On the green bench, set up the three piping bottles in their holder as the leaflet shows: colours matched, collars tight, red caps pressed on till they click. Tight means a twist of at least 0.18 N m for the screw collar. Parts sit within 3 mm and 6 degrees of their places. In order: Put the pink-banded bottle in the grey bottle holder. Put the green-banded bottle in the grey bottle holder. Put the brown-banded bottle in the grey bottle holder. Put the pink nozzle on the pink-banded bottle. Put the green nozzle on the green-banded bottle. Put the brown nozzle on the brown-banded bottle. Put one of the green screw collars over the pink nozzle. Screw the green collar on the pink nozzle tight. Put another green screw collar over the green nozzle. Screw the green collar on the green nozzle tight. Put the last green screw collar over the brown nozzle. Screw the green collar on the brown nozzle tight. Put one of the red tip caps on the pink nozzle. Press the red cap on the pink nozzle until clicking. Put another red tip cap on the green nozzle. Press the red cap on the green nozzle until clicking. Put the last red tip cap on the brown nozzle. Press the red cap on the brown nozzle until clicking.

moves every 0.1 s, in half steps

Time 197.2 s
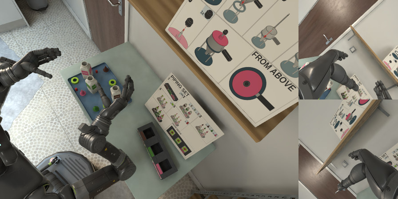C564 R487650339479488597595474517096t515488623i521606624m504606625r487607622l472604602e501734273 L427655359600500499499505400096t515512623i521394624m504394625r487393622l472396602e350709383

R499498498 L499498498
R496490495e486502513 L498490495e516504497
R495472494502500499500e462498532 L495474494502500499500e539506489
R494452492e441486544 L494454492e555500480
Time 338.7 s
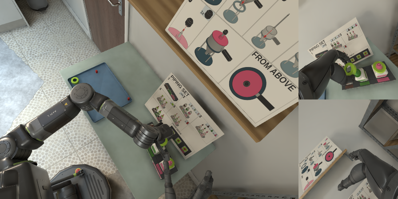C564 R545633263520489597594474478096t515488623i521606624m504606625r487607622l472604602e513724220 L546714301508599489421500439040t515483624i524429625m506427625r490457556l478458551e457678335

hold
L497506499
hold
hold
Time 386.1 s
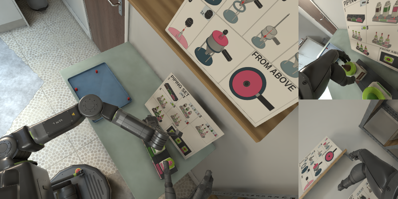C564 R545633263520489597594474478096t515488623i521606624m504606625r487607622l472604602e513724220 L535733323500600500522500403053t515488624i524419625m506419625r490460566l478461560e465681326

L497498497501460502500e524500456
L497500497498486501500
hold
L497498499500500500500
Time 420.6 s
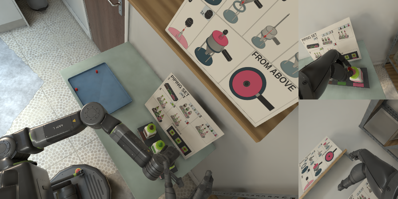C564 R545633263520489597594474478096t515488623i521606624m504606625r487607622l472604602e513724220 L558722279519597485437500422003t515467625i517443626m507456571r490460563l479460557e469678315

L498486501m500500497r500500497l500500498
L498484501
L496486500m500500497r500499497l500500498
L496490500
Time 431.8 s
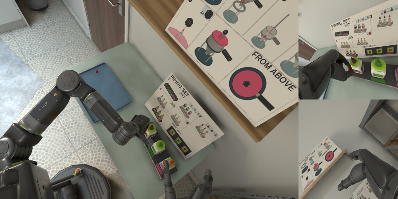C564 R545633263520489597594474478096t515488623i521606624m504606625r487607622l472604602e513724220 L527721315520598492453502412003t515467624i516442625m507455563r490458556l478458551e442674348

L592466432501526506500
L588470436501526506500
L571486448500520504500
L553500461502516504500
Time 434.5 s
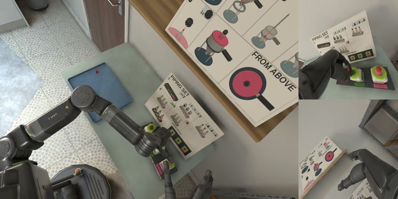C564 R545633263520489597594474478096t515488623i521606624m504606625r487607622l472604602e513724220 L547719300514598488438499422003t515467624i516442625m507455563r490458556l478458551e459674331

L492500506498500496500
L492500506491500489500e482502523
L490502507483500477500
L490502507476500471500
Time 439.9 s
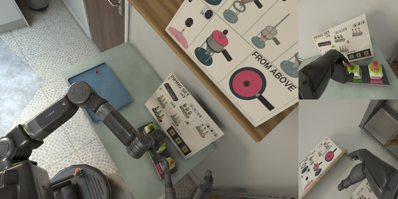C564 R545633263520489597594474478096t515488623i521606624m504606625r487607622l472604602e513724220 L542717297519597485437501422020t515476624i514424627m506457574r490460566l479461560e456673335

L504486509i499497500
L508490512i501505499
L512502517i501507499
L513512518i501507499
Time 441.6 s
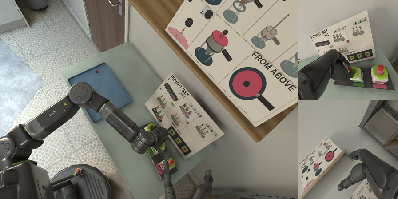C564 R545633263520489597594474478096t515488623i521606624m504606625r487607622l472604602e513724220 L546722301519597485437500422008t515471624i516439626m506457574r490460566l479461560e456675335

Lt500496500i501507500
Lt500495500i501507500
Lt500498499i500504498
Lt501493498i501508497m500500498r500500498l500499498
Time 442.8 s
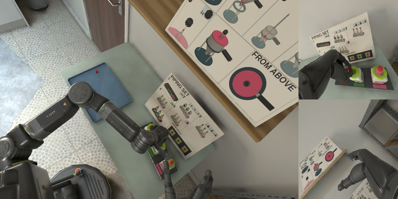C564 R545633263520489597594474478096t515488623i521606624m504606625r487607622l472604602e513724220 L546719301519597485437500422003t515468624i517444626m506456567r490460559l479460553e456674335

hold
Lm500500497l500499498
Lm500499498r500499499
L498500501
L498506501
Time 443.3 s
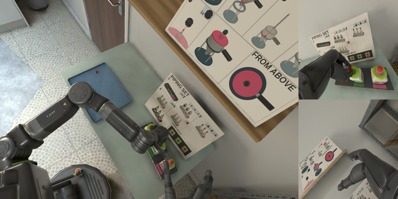C564 R545633263520489597594474478096t515488623i521606624m504606625r487607622l472604602e513724220 L546719301519597485437500422004t515468625i517444626m506455564r490458557l478459551e456674335

L497512499i501509497m500500499r499499499
L497512499
L497508499
hold
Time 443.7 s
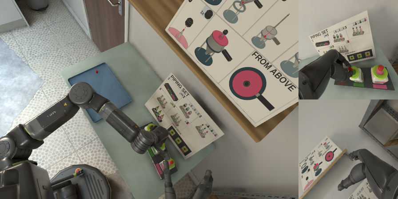C564 R545633263520489597594474478096t515488623i521606624m504606625r487607622l472604602e513724220 L546722301519597485437500422004t515468625i516444626m506455563r490458556l478459551e456675335

L497500499
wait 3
Lt501492498i501508497
Lt500497499i500503499
Lt500501500i500499500
L497492499t500501500i500499500
L495468502t500502500i500498500
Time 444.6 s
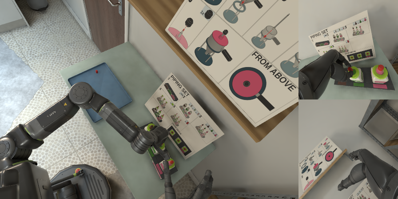C564 R545633263520489597594474478096t515488623i521606624m504606625r487607622l472604602e513724220 L546721301518597485437500422006t515470625i516442626m506455563r490458556l478459551e456675335

L490440507501496497500t500502500i500498500
L476428524500486496500t500504500i499495500m500500501r500500501
L458440543502478495500t500509500i499488500m500500502r500502503l500501504e466466522
L440470567502472495500t500506500i499490500m500501507r500502506l500501503e452478539
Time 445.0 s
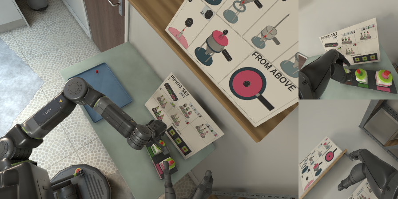C564 R545633263520489597594474478096t515488623i521606624m504606625r487607622l472604602e513724220 L541710307523597488445502417017t515476625i515434626m506455564r490459558l478459553e452670338

L429498580501470493500t501502500m500501505r500501504l501502506e444498551
L424520589499466494500t501498500m500502505l501501504e436510557
L422530590501466493500t500498500i500500499m500501504r500500502l501501504
L422534590501466493500
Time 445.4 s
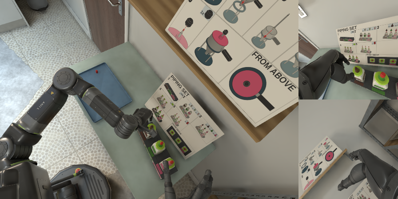C564 R545633263520489597594474478096t515488623i521606624m504606625r487607622l472604602e513724220 L526714324530595494465505407017t515476625i515430626m506458571r490460563l479461558e440670348

L421532588501466493500m500500502r500500502
L422532590501466493500m500499502r500500502l500500501e431522542
L421532588502466495500r500500502e430522538
L423534587502466495500r500500502e430522534
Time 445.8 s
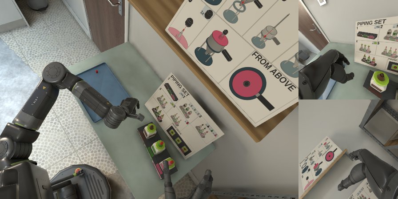C564 R545633263520489597594474478096t515488623i521606624m504606625r487607622l472604602e513724220 L512720342535594502487507401017t515476625i515430625m506457573r490460565l478461560e426675357

L423536587502466495500i500501500m500499501e432524529
L424532589501466493500
L423532587501466493500
L421534588501466493500
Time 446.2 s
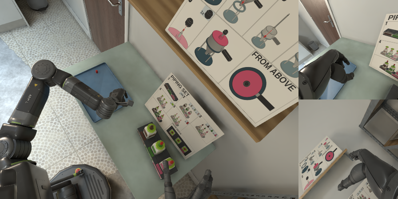C564 R545633263520489597594474478096t515488623i521606624m504606625r487607622l472604602e513724220 L497727360538592510510507401017t515476625i515431625m506456574r490460566l479461560e412680362

L425532586501466493500
L425532586501466493500e434522510
L424532589501464493500e437520506
L425532586503466492500e440520503
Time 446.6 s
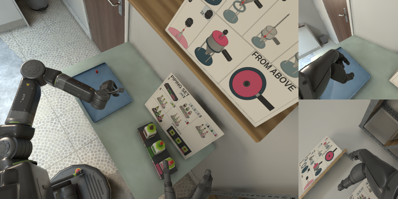C564 R545633263520489597594474478096t515488623i521606624m504606625r487607622l472604602e513725220 L482734378539590520533506406017t515476625i515431625m506456574r490460566l479461560e398685364

L427530586503466492500e439518501
L424532585501466493500
L423532587501466493500
L424532589501466493500
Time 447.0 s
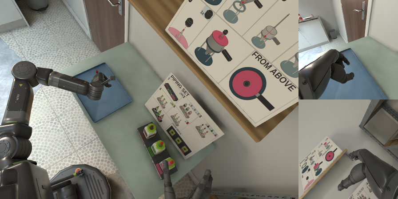C564 R545633263520489597594474478096t515488623i521606624m504606625r487607622l472604602e513724220 L468741395538588529553505416017t515476625i515431625m506456574r490460566l479461560e387689364

L426532588501466493500
L425532586501466493500
L425532586503466492500
L427534586503466492500e479504496
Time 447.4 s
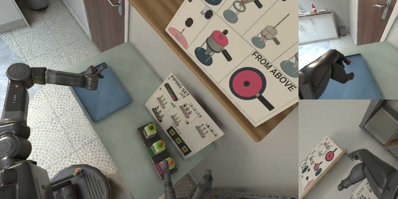C564 R545633263520489597594474478096t515488623i521606624m504606625r487607622l472604602e513724220 L453748413535586538571502430017t515476625i515431625m506456574r490460566l479461560e379692363

L431534581501466493500
L443536568502472495500
L457538546501478497500
L476526524
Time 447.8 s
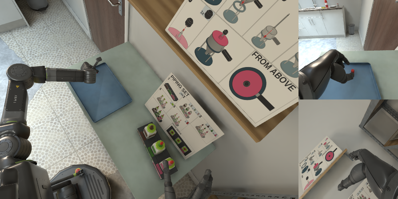C564 R545633263520489597594474478096t515488623i521606624m504606625r487607622l472604602e513724220 L442756425530584544582500443017t515476625i515431625m506456574r490460566l479461560e379693363

hold
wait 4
L501496497
hold
L500496496
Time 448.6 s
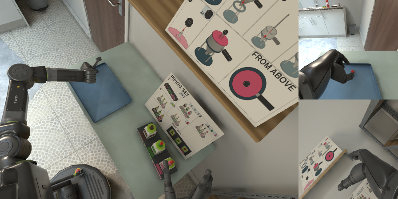C564 R545633263520489597594474478096t515488623i521606624m504606625r487607622l472604602e513724220 L442756426530584545583500444017t515476625i515431625m506456574r490460566l479461560e379694363

hold
hold
hold
L503516503
L506536508
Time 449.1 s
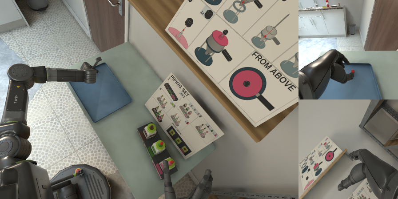C564 R545633263520489597594474478096t515488623i521606624m504606625r487607622l472604602e513724220 L442757426530584545583500444017t515476625i515431625m506456574r490460566l479461560e379694363

L509548511
L507540510
L504522505501500497500
L500508500
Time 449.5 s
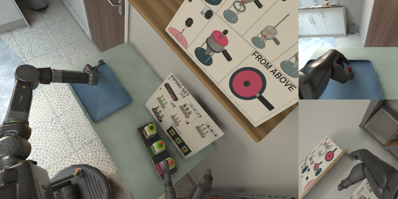C564 R545633263520489597594474478096t515488623i521606624m504606625r487607622l472604602e513724220 L444765428530584545583500444017t515476625i515431625m506456574r490460566l479461560e384696364

hold
hold
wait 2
Lt500494500i500504500
hold
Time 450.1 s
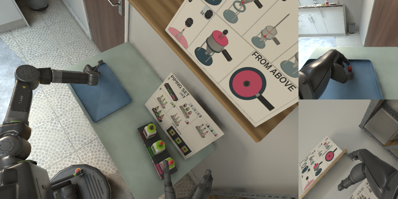C564 R545633263520489597594474478096t515488623i521606624m504606625r487607622l472604602e513724220 L444766428531584545583500444016t515474625i515431625m506456574r490460566l479461560e384696364

L499496498t500494500i500504500
Lt500495500i500504500
Lt500495500i500504500
Lt500495500i500504500
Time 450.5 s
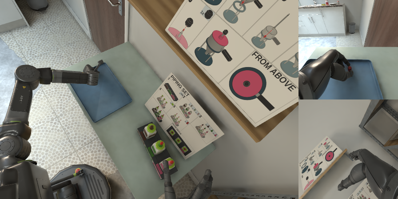C564 R545633263520489597594474478096t515488623i521606624m504606625r487607622l472604602e513724220 L444766428531584545583500444006t515467625i515437625m506456574r490460566l479461560e384696364

Lt500495500i500505500
Lt500495500i501505500
Lt500496499i500504499
Lt501492497i501507497m500500497r500500497l501500498
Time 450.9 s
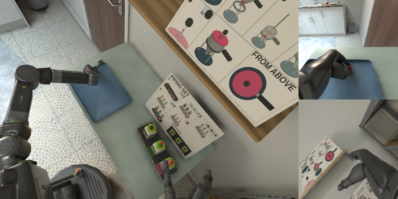C564 R545633263520489597594474478096t515488623i521606624m504606625r487607622l472604602e513724220 L444765428531584545583500444002t515465625i515439626m506456574r490460566l479461560e384696364

L502484495t501491496i501508497
L508462488503504501500t501489496i502510497m500500497r500500497l501500497
L523446468503512501500m500500497r500500497l501500497
L539448445505520502500t500490497m500500497e488484499
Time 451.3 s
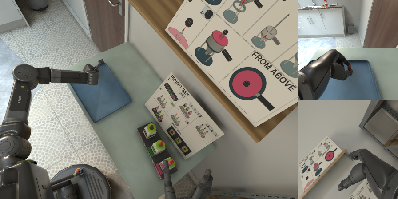C564 R545633263520489597594474478096t515488623i521606624m504606625r487607622l472604602e513724220 L446760426532584545581501441001t515464624i516439625m507456570r490460562l479461556e382695364

L555454427508526503500m500500497r500500497l500500498
L565458416510528502500m500500497r500500497l500500498
L570460412510530502500
L571460409510530502500t502490497m500500497r500499497l500499498
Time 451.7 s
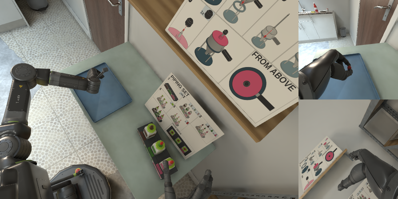C564 R545633263520489597594474478096t515488623i521606624m504606625r487607622l472604602e513724220 L458752411538582543569506428001t514464624i516439625m507456567r490460559l479461554e383693364

L569460410511530504500e530488504
L571460409511532504500m500500497l500499498
L571460409510532502500
L569462410508530503500m500499498r500499499l500499499
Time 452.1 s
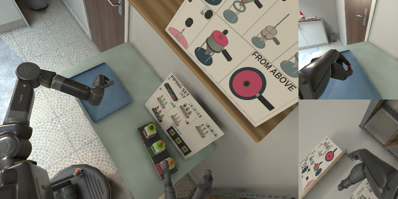C564 R545633263520489597594474478096t515488623i521606624m504606625r487607622l472604602e513724220 L472745394545580540553513416001t515464624i516439625m507456564r490459557l478460552e389691364

L569460410508530503500e551484501
L569460410508532503500
L569460410510532502500r499498499l500499500
L569460410510530502500
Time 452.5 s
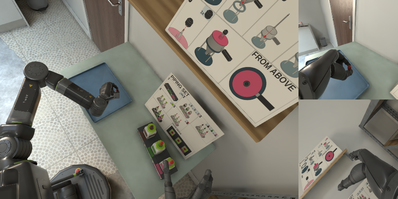C564 R545633263520489597594474478096t515488623i521606624m504606625r487607622l472604602e513724220 L486738377551579534534518408002t515464624i516439625m507455563r490458556l478459551e399689364

L571458409510530502500e567482492
L570460412510530502500e568478489
L570460412511532504500e568476485
L569462410509532505500e565480484
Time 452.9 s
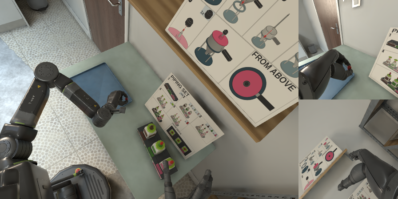C564 R545633263520489597594474478096t515488623i521606624m504606625r487607622l472604602e514725220 L500731360555578529514525404002t515464624i516439625m507455563r490457556l478458551e412685363

L569458410508532503500e568476476
L569460410508530503500e566478477
L571458409510530502500e568474471
L571462409510532502500e567476468
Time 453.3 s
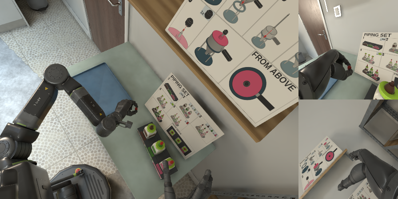C564 R545633263520489597594474478096t515488623i521606624m504606625r487607622l472604602e513725220 L514723343559578522494531405002t515464624i516439625m507455563r490457556l478458551e426681358

L570460412510532502500e561474466
L563466417508528503500e557478466
L555476427507524501500e550486469
L543492444506518499500e538494476
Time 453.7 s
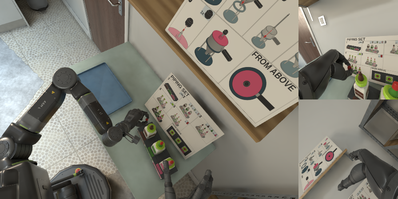C564 R545633263520489597594474478096t515488623i521606624m504606625r487607622l472604602e513724220 L527717327561578515476536410002t515464624i516439625m507455563r490457556l478458551e437676351

L527504464504514500500t503491497i501510497
hold
hold
Lt500491497
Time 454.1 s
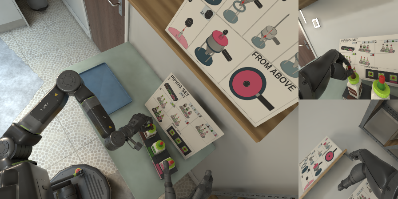C564 R545633263520489597594474478096t515488623i521606624m504606625r487607622l472604602e513724220 L531718322561578513470538412002t517464624i516439625m507455562r490457556l478458551e440676349

hold
hold
hold
hold
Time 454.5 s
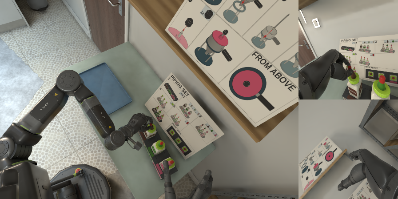C564 R545633263520489597594474478096t515488623i521606624m504606625r487607622l472604602e513724220 L531718322561578513470538412002t516464624i516439625m507455562r490457556l478458551e440676349

L497498499
hold
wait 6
L509500491502498504500
L518502487504496505500
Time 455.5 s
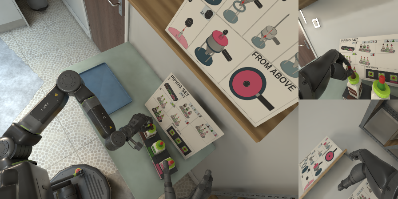C564 R545633263520489597594474478096t515488623i521606624m504606625r487607622l472604602e513724220 L531718322560579514471538412002t516464624i516439625m507455562r490457556l478458551e441676349

L516506486
L506506493
L500504500
L500502504t499491498
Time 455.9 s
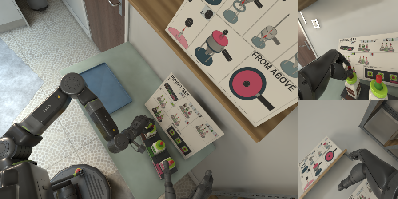C564 R545633263520489597594474478096t515488623i521606624m504606625r487607622l472604602e513724220 L533719321559579515471539412002t516464624i516439625m507455562r490457556l478458551e444677347

L501502506
L501502506498500501500
L501500506487500506500
L501498508472500510500
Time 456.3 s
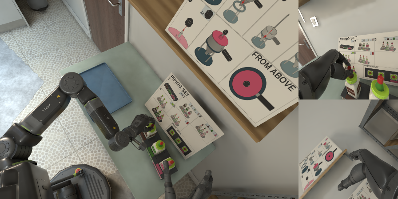C564 R545633263520489597594474478096t515488623i521606624m504606625r487607622l472604602e513724220 L534720322558581511470533411002t515464625i516440625m507455562r490457556l478458551e443677348

L501496508464500512500
L500498509462500513500e475502518
L501498506464502512500e480500514
L500498504467500510500t502490497
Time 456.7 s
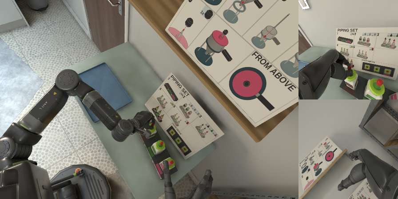C564 R545633263520489597594474478096t515488623i521606624m504606625r487607622l472604602e513724220 L534721323551586490468508406002t514464625i516440625m507455562r490457556l478458551e439678351

L500502500481500506500
L498506501
L499506498
L499502498500500500500
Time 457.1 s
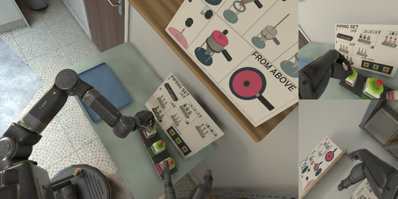C564 R545633263520489597594474478096t515488623i521606624m504606625r487607622l472604602e513724220 L534722323549586485468502405002t515464625i516440625m507455562r490457556l478458551e438679352

hold
hold
Lt501493498i501507498
Lt500498499i500502499
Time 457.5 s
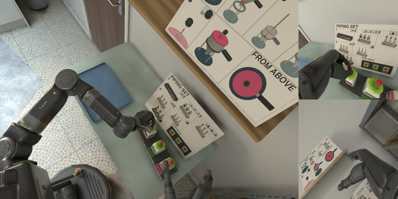C564 R545633263520489597594474478096t515488623i521606624m504606625r487607622l472604602e513724220 L534722323549586485468501405002t515464625i516440625m507455562r490457556l478458551e438679352

Lt500501500i500499500
L497498499500502500500t500501500i500499500
Lt500502500i500498500
L499494498t500502500i500498500
